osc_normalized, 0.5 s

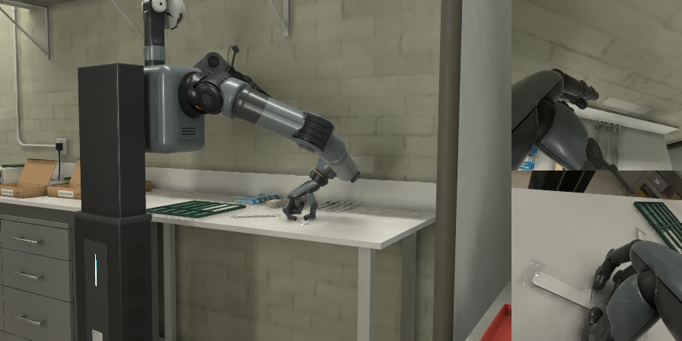R 414 -273 0, -3 -3 -100, -57 82 -1, 10, tips 18 28 107, 26 65 109, 6 44 75, -13 40 67. L 591 22 418, 7 -86 -51, -90 -28 35, 96, tips 17 13 122, 29 -106 123, 6 -107 125, -18 -107 121. Base. Camera -1078 -1301 308, 77 63 -8, 63 -78 0

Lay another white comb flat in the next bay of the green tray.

[0.000, 0.000, 0.000, 0.000, 0.000, 0.000, 1.00, 0.006, 0.048, -0.018, -0.001, -0.055, -0.026, 0.000, 0.000, -0.020, 0.000, 0.000, -0.019, 0.000, 0.000, 0.000, 0.000, 0.000, 0.000, -1.00, 0.000, 0.000, 0.000, 0.000, 0.000, 0.000, 0.000, 0.000, 0.000, 0.000, 0.000, 0.000, 0.000, 0.000, 0.000]
